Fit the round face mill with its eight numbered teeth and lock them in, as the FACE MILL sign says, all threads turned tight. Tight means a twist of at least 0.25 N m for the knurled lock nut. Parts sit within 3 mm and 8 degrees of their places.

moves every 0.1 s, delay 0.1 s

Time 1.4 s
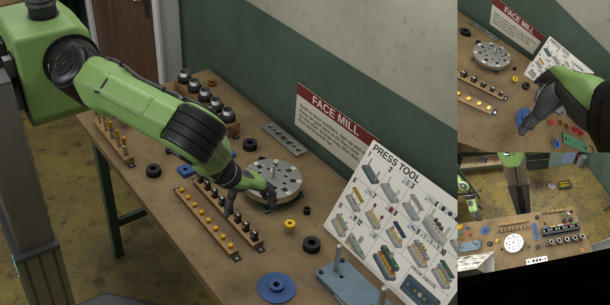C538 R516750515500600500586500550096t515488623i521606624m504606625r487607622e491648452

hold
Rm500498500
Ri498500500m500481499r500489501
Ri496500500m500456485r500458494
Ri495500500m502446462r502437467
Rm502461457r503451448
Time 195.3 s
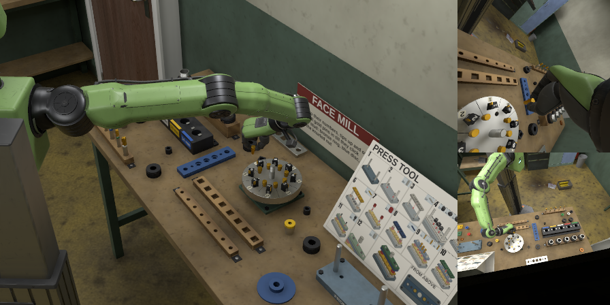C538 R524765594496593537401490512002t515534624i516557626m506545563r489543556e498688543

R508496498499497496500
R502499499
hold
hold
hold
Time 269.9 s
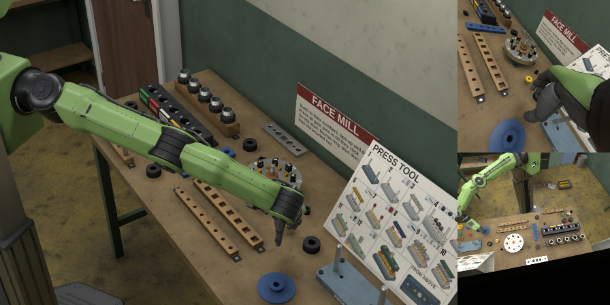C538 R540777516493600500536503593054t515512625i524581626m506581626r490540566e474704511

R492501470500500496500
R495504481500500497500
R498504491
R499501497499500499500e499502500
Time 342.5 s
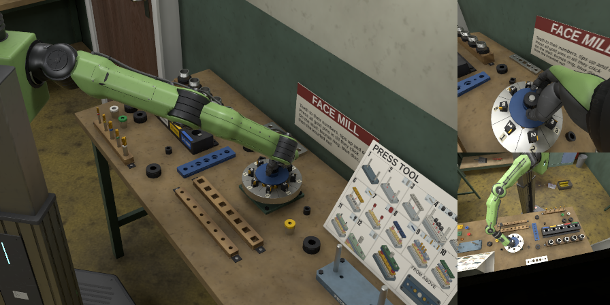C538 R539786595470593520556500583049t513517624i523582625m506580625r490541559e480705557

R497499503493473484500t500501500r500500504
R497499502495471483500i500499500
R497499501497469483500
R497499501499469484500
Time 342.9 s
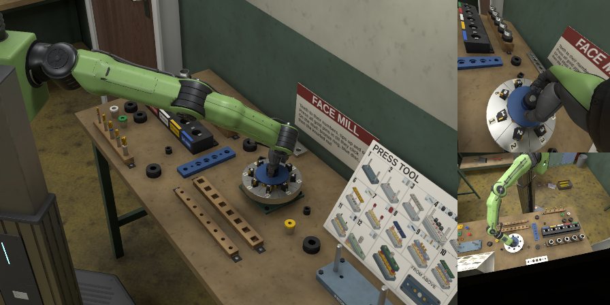C538 R538785595488599503521500598049t515514624i524579625m507579625r490540565e482701560

R497499500500471485500t500504500i500496500m500496500
R498499500501475487500t500505500i500495500
R498499500502481490500i500495500m500496500
R499500500502489494500t500504501i500495500m500496501
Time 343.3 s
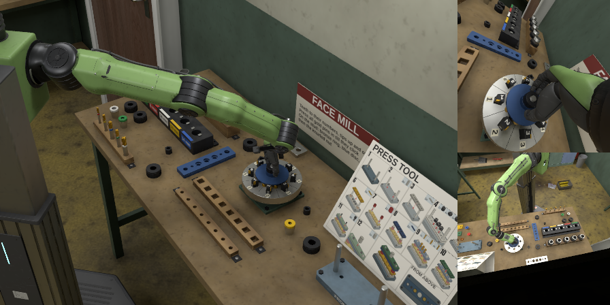C538 R538785595509600502479500598043t515517624i524576625m506576625r490540566e482699562

Ri500495500m500496501
Rt500504500i500499500m500495500
Rt500505500m500494500
R500500499t500505500m500499500
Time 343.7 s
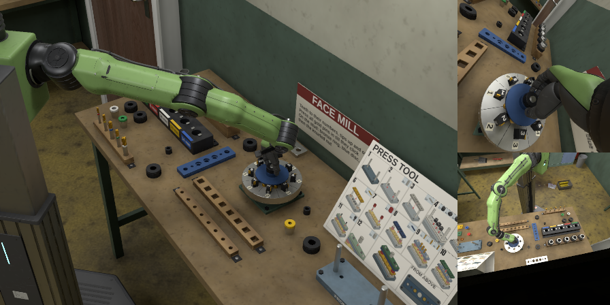C538 R538785595514599505470500595035t515522625i524572626m506571626r490540566e482700562

Rt500501500m500500499
Rt502520494i499488497m499488495r500501499
Rt504539483i497477493m499477490r500500497
Rt507551471i496470489m499470486
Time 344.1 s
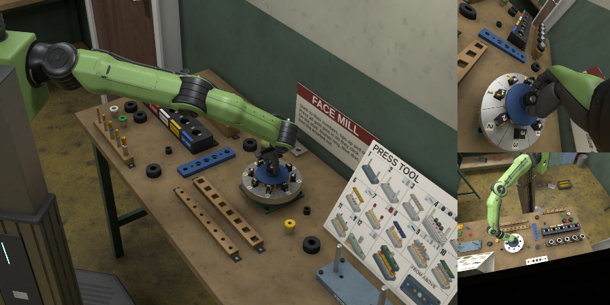C538 R538785595514599504470500595030t515526624i524572625m506570625r490540565e482700562

R499499499500501501500t506544477i497474491m499474488r500500497
R500499500499506503500t506539482i498477493m501478491r500500497
R502499500498512506500t508543478i498474492m502475489r500500497
R501499500498514507500t509547473i497472490m500473487r500500497
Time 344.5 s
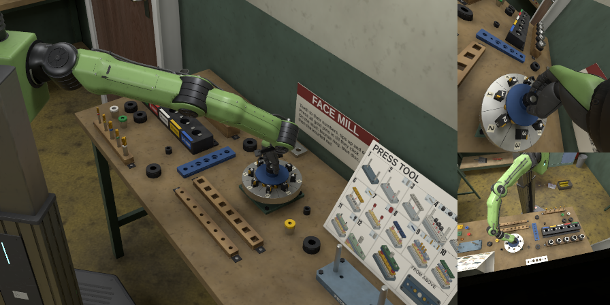C538 R538785595511599503475500597028t513527624i524571625m506570625r490540561e482700562

R501499500499515507500t510550471i497472489m499471486r500501497
R501500499499515507500
R501499498499515507500t512550470i495474490r500501498
R501499499500515507500t515549471
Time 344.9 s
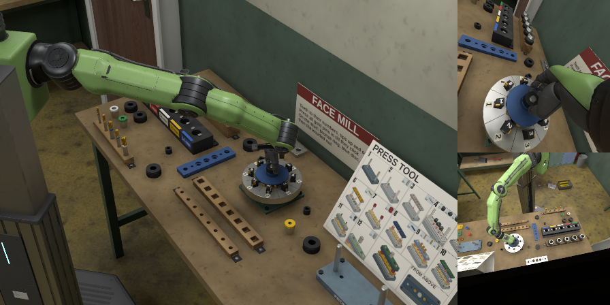C538 R538785595501600500495500600026t509528623i526569625m504569625r490541558e482700562

R502499500500514507500i494472489r500501499
R501499500500509504500
hold
Rt520547472m502472486r499501499
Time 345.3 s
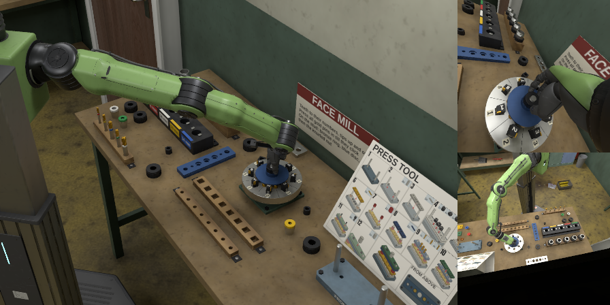C538 R538785595493600501510500600024t506530623i527569625m503569625r490542556e482700561

hold
Rt521547471i493471488
hold
R500499499500504502500
R499499499500507504500t519548470i503470489
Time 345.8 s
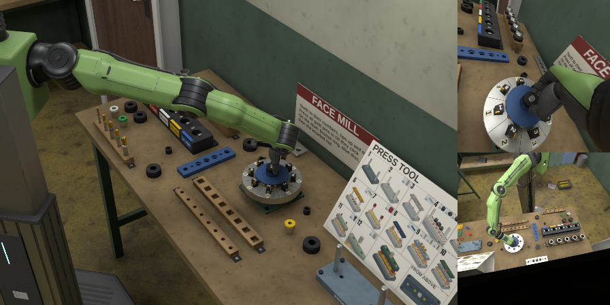C538 R539785595493600501510500599026t509528623i516571625m505567625r489543555e482700561

R498500499500510505500
R498500499501511506500
R496500499501509505500
Rt519547471i498469488m500475487
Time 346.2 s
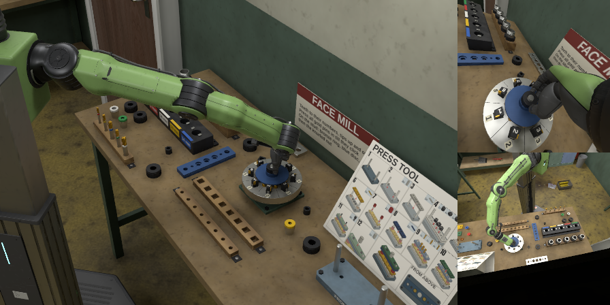C538 R540785595487599503523500597024t509530623i522571625m505567625r489543555e482701561

hold
Ri497468487m502479489
Ri497466486m505485492
R494499501500499501500t511526490i501482495m502492496
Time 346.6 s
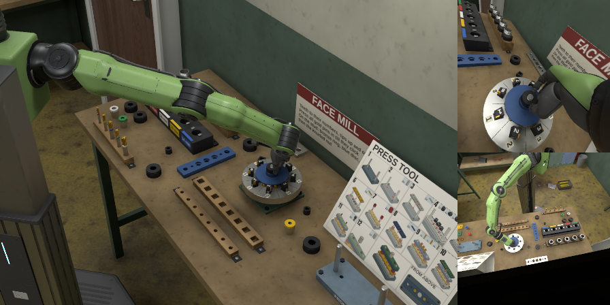C538 R540785594486599504525500597020t510531622i520572625m501561623r489543555e482701560

R490498503500497500500t497496501i504498500m497503501
R488498505499496499500t495493501i501501500m495512505
R487497505t496493500i502502500m496510503
Rt499494500i501504500m497507501
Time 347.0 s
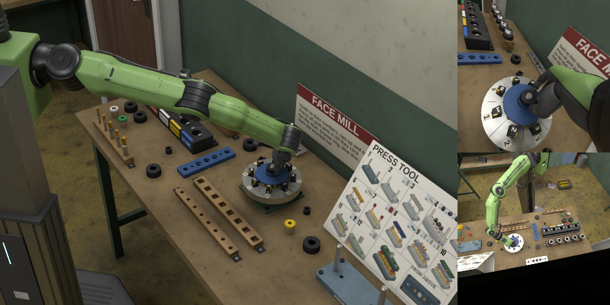C538 R540786595487599503522500597022t508530622i522574625m501560622r489543555e482701561

R495498499t503490500i501507500m500510501r500499502
Rt507483501i501513500m502519502r501498506
Rt507484502i501508500m506520502r501498508
Rt504492501i501502500m504511501
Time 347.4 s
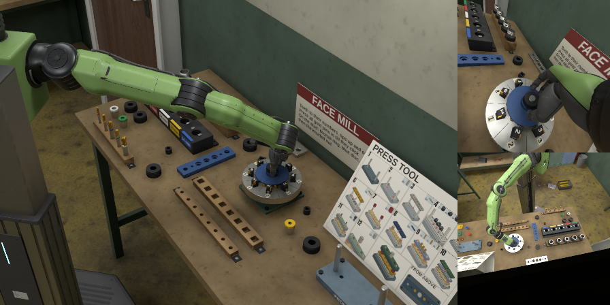C538 R539785595487599502522500598045t511518623i523582625m500573624r490542558e482701561

Rt502500501i500497500m504501500r500499504
Ri500497500
Rm502498500r500500502
hold
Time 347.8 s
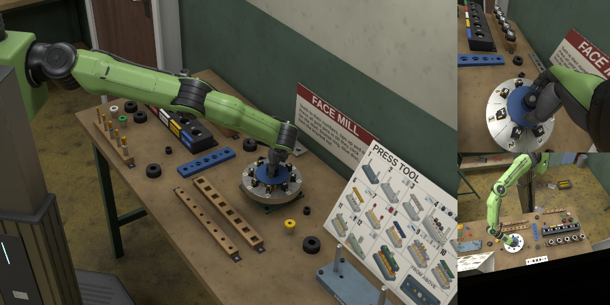C538 R538785595487599502522500598057t515511624i523583625m505583625r490540565e482701561

hold
hold
R499499500
hold
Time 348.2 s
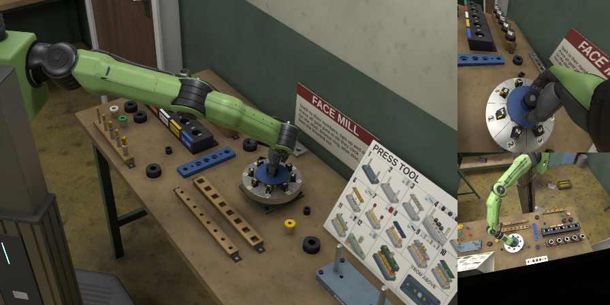C538 R539785595487599502522501598056t515511625i523582625m506582625r490540566e482701561

hold
R500499500
R499495500e500495500
R499487500e500488500
R499480500e500481500
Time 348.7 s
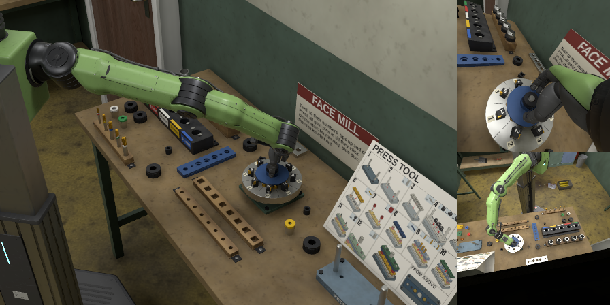C538 R539785595487599502522501598056t515511625i523582625m506582625r490540566e482700561

R499474500e500478501
R499470500e501476502
R499472501e500476501
R498476500e500477500
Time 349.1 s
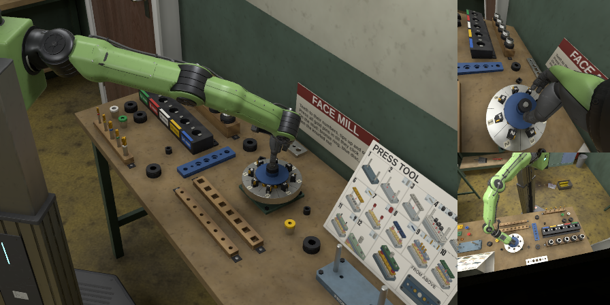C538 R539774595486599503521500598056t515511625i523582625m506582625r490540566e482691561

R498476500e500478500
R498478500e500478499
R499484500e499481498
R499493500
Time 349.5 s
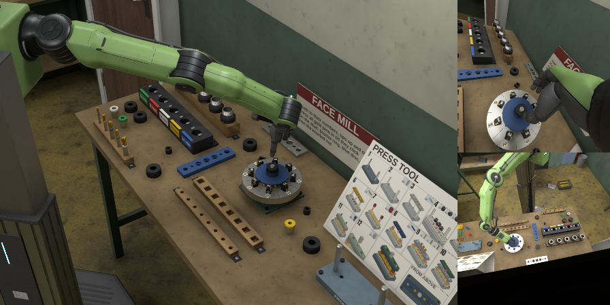C538 R539764595487599502522501598056t515511625i523582625m506582625r490540566e482681561

hold
hold
hold
hold
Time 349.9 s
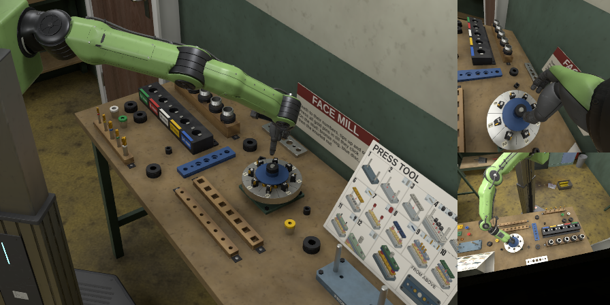C538 R539763595487599502522501598056t515511625i523582625m506582625r490540566e482678561

hold
R499499500
hold
hold
hold
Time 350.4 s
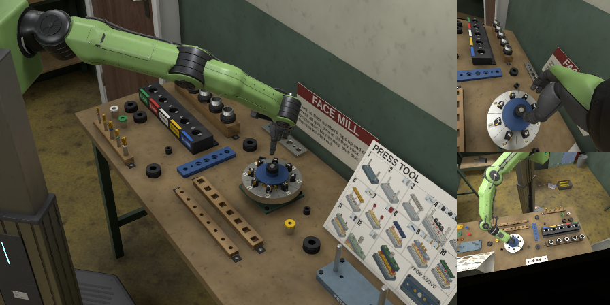C538 R539763595487599502522500598056t515511625i523582625m506582625r490540566e482678561

hold
hold
hold
hold
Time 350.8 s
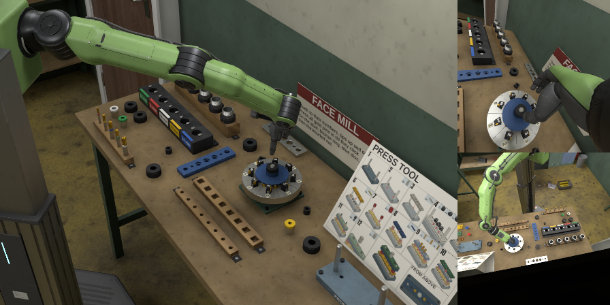C538 R539763595487599502522501598056t515511625i523582625m506582625r490540566e482678561

done
